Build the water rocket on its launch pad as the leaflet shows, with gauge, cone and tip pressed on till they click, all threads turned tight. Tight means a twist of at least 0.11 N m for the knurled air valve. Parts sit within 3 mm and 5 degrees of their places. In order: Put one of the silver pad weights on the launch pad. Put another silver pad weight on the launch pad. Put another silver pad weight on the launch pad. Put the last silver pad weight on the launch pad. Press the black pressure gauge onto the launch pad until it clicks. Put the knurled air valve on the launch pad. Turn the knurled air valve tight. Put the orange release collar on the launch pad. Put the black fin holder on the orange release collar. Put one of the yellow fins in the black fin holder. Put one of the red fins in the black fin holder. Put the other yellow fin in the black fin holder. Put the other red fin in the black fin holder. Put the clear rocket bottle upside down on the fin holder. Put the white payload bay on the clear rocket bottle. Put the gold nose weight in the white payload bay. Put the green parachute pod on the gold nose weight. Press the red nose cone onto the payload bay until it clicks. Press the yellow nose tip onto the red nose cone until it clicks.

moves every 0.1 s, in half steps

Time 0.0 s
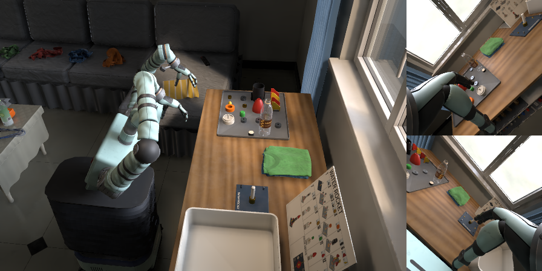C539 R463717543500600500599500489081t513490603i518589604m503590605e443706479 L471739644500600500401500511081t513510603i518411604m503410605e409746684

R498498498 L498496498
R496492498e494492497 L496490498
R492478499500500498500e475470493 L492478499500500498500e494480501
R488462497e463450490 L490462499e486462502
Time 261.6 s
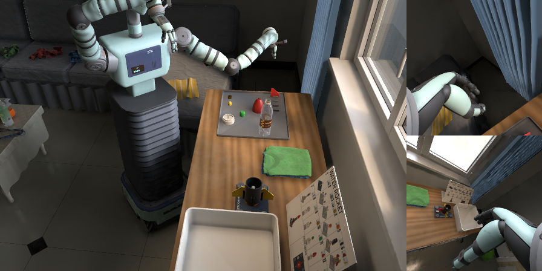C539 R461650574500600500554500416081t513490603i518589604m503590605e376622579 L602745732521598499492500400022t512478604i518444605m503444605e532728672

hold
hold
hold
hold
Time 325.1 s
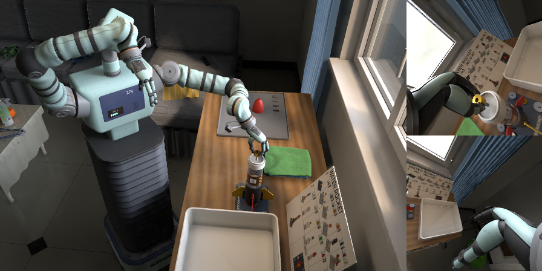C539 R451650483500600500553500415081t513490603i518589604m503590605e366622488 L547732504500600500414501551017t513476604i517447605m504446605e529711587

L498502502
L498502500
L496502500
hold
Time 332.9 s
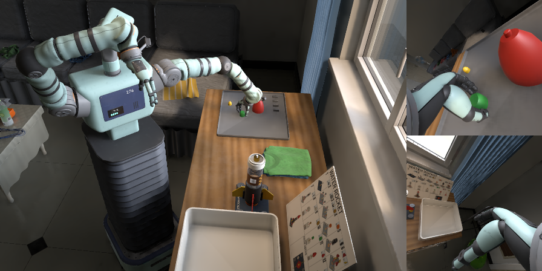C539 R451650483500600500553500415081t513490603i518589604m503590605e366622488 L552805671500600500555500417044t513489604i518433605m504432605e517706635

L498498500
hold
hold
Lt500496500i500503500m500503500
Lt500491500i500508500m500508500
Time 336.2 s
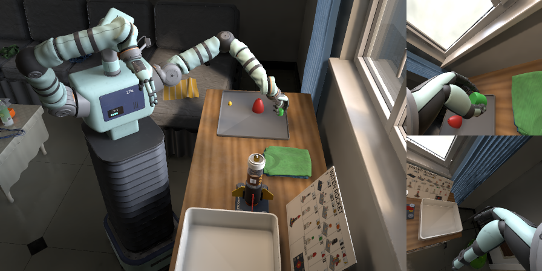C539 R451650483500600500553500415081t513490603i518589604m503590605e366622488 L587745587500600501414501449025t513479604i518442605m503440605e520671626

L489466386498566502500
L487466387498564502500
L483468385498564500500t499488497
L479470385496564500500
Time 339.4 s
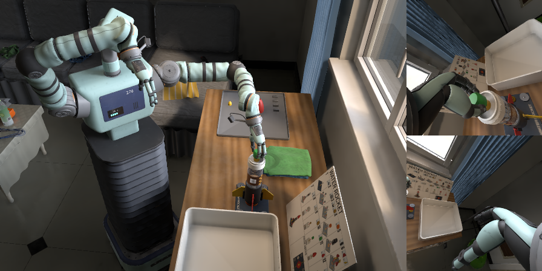C539 R451650483500600500553500415081t513490603i518589604m503590605e366622488 L546734504500600500457500590026t512479605i518442605m504440605e531695599

L498506502
hold
L496498500
hold
hold
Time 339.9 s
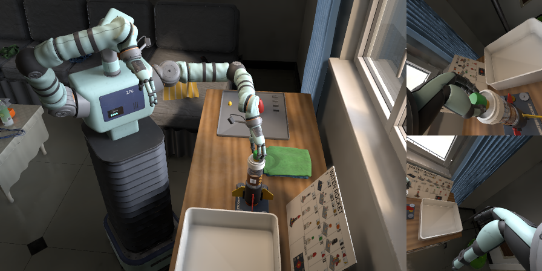C539 R451650483500600500553500415081t513490603i518589604m503590605e366622488 L546735504500600500457500590026t512479605i518442605m504440605e531696599

L498496500t501493498i500504499m500503499
Lt500497500i500501500m500501500
L496494502t500501500i500499500m500499500
Lt500501500
L498494500t500502500i500498500m500498500
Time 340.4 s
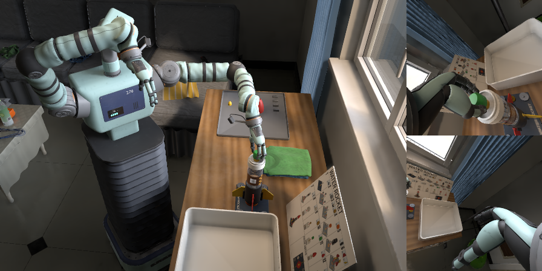C539 R451650483500600500553500415081t513490603i518589604m503590605e366622488 L546734504500600500457500590029t512481605i518441605m504439606e531696599

L498490500t500502500i500497500m500497500
L496472500t500505500i500494500m500495500
L496460500t500506500
L496470500t500504500m500498500
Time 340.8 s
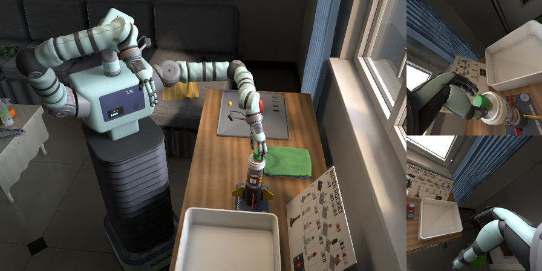C539 R451650483500600500553500415081t513490603i518589604m503590605e366622488 L546730504500600500457500590037t512485605i518436606m504434606e531694599

hold
hold
L498496502
L498494502
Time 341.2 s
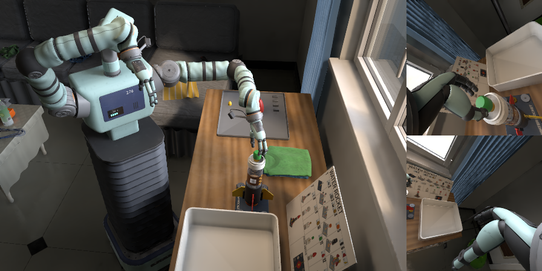C539 R451650483500600500553500415081t513490603i518589604m503590605e366622488 L546729504500600500457500590040t512487605i518435606m504434606e531693599

L496478500
L496458500
L496444500
L496440500
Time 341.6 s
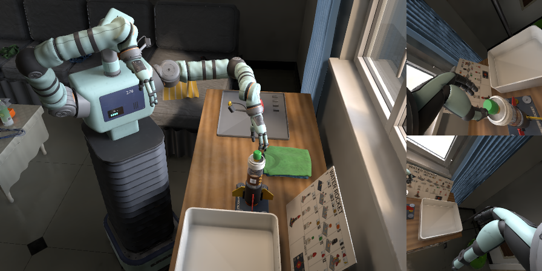C539 R451650483500600500553500415081t513490603i518589604m503590605e366622488 L546720504500600500457500590040t512487605i518435606m504434606e531690598

L498450500
L498464502
L496480502
hold
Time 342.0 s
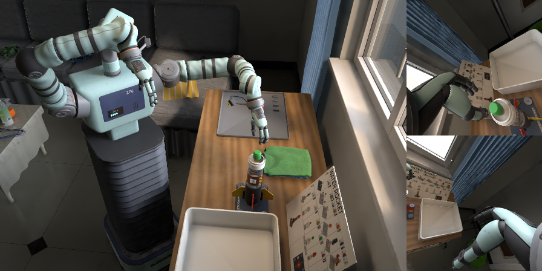C539 R451650483500600500553500415081t513490603i518589604m503590605e366622488 L546714504500600500457500590040t512487605i518435606m504434606e531687597

L498496500
hold
L496496500
L494498500
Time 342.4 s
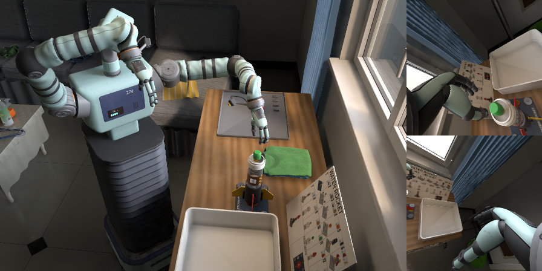C539 R451650483500600500553500415081t513490603i518589604m503590605e366622488 L546714504500600500457500590040t512487605i518435606m504434606e531687597

L494500500498502502500e500510502
L492504502496504504500e500522502
L490508505496504506500e500536502
L490512507495502510500e500546500
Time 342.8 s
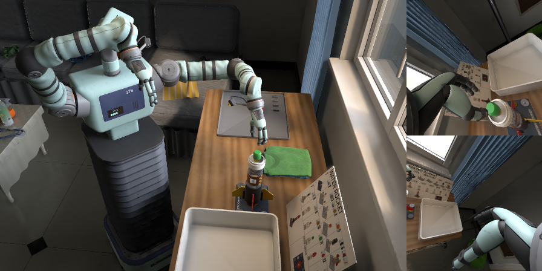C539 R451650483500600500553500415081t513490603i518589604m503590605e366622488 L545716504496600497459501591040t512487605i518435606m504434606e531691598

L493516512493502514500e498554504
L499520522493500516500e493564516
L506522536491498517500e487574525
L515526551489494519500e482578533
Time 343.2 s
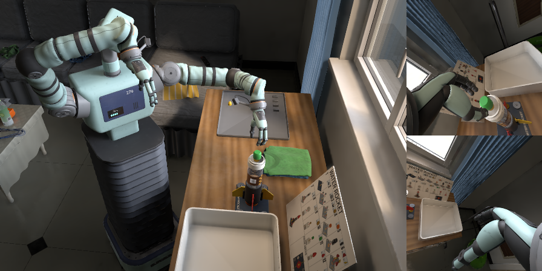C539 R451650483500600500553500415081t513490603i518589604m503590605e366622488 L545721510483598490458502591040t512487605i518435606m504434606e530705601

L528532570487490521500e475580544
L540536594487484521500e463582556
L547540619489476519500e454578567
L553544647491470517500e442570578
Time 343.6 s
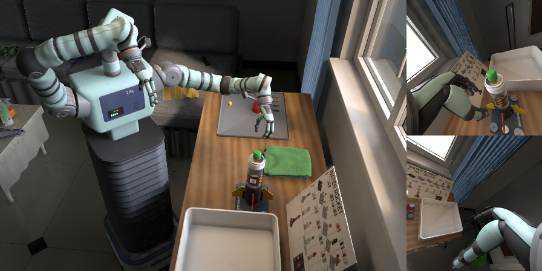C539 R451650483500600500553500415081t513490603i518589604m503590605e366623488 L555729533471593476444504583040t512487605i518435606m504434606e522723614

L552544673495466512500e431558588
L544540698498462508500e423544593
L531534719502458506500e416530597
L516524735508456502500e410514598
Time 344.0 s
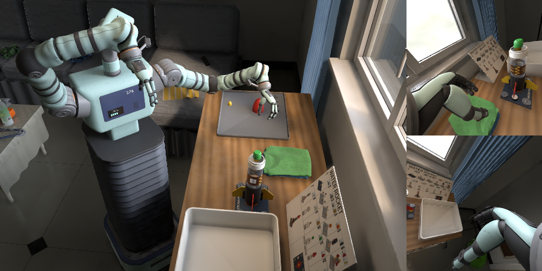C539 R451650483500600500553500415081t513490603i518589604m503590605e366623488 L565738578474590465422502562040t512487605i518435606m504434606e504734635

L500512744516456495500e405496596
L482498745525458490500e405480590
L468484732533462488500
L456470711535468488500
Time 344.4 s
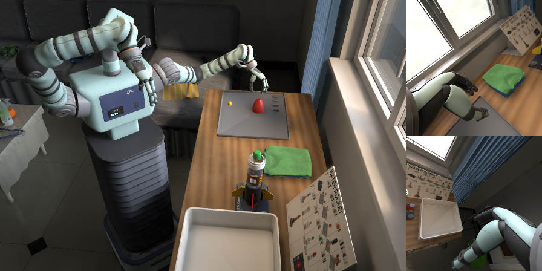C539 R451650483500600500553500415081t513490603i518589604m503590605e366623488 L562738626489596474408500538040t512487605i518435606m504434606e483731655

L451458679535472490500
L450454645532476492500
L456456611526482494500
L466466576520488497500
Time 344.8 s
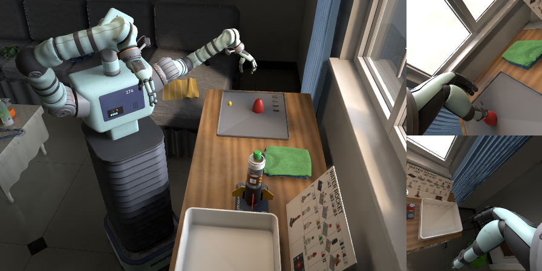C539 R451650483500600500553500415081t513490603i518589604m503590605e366623488 L551728662499600496402500519040t512487605i518435606m504434606e468723665

L480478541512494497500
L493490514
L498496502
hold
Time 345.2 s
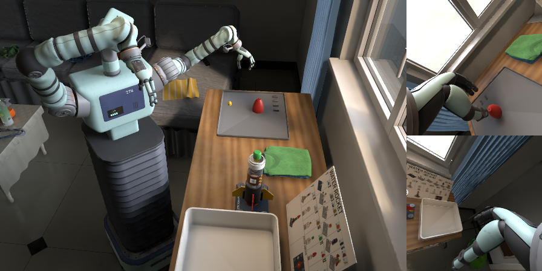C539 R451650483500600500553500415081t513490603i518589604m503590605e366623488 L550727666500600500402500518040t512487605i518435606m504434606e466721666

hold
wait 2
L498498498
L498498496
hold
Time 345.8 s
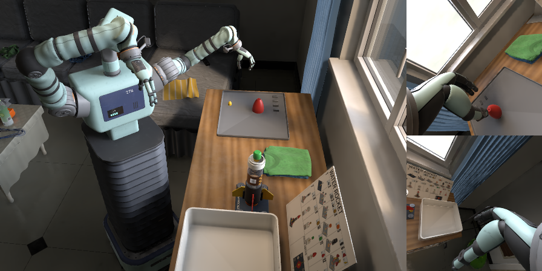C539 R451650483500600500553500415081t513490603i518589604m503590605e366623488 L550727666500600500402500518040t512487605i518435606m504434606e466721666

hold
L515506509502488500500t501501500i500499500m500499500
L533520522502476500500t501507500i500493500m500494500
L548542533500468500500t500513500i500487500m500488500e537524480
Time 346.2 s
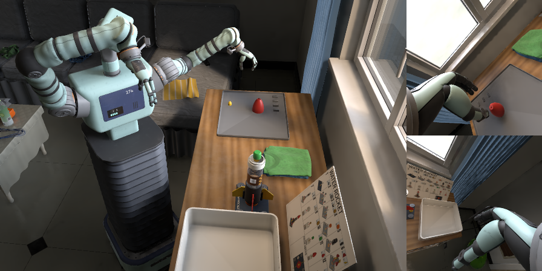C539 R451650483500600500553500415081t513490603i518589604m503590605e366623488 L555731669500600500400500506047t513490605i518431606m504430606e468721666

L557566541500462500500t500517500i500484500m500484500e542536471
L558578539502462500500t500517499i500486500m500483500e542538467
L554584535502464498500
L546588531502468498500i500494499
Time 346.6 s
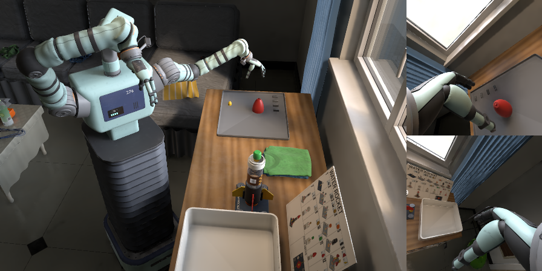C539 R451650483500600500553500415081t513490603i518589604m503590605e366623488 L568749678499600499402499479081t513508604i518414605m504412606e477729659

L540592530502470498500m500498499
L533596524502474498500
L527596518504480498500
L519592513504488498500
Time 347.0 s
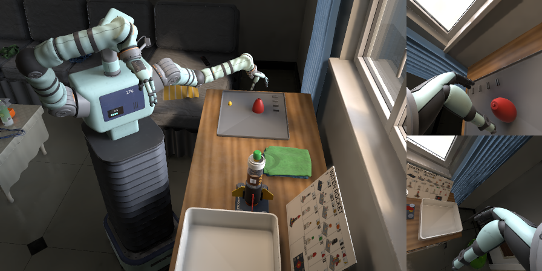C539 R451650483500600500553500415081t513490603i518589604m503590605e366623488 L575771683499600500407499462081t513509604i518412605m504411605e484734652

L510580507502492498500
L502558504
L498536502
L496516500
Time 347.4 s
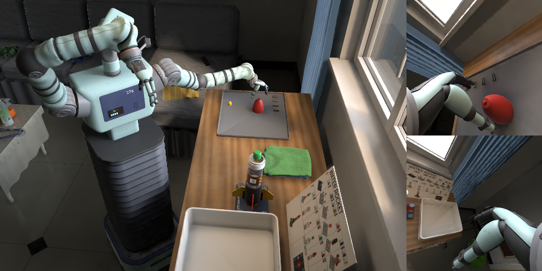C539 R451650483500600500553500415081t513490603i518589604m503590605e366623488 L576782683500600500408500460081t513509604i518412605m504411605e486737649

hold
L498498500
hold
L498500500
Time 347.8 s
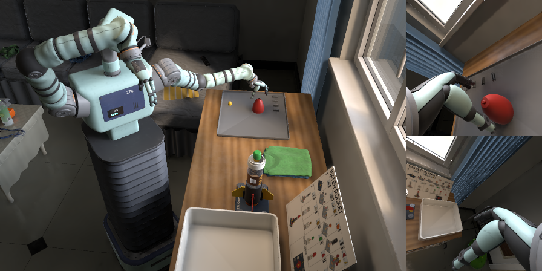C539 R451650483500600500553500415081t513490603i518589604m503590605e366623488 L576783683500600500408500460081t513509604i518412605m504411605e486738648

L498516498
L500534498
L500546498
L498550498
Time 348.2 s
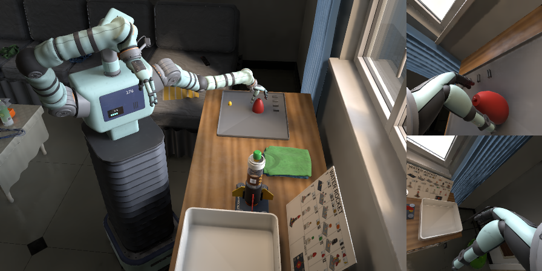C539 R451650483500600500553500415081t513490603i518589604m503590605e366623488 L576792683500600500408500460081t513509604i518412605m504411605e488739646

L496546500
L498540500
L498528500
L498514498
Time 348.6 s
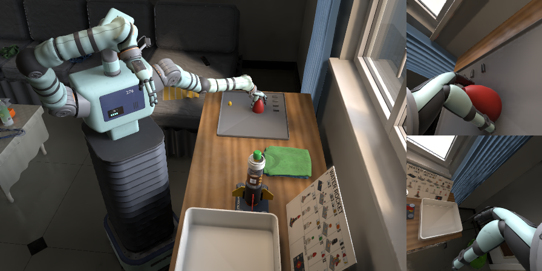C539 R451650483500600500553500415081t513490603i518589604m503590605e366623488 L576800683500600500408500460081t513509604i518412605m504411605e491739644

hold
L498498500
hold
hold
Lt500494501i500503501m500503500
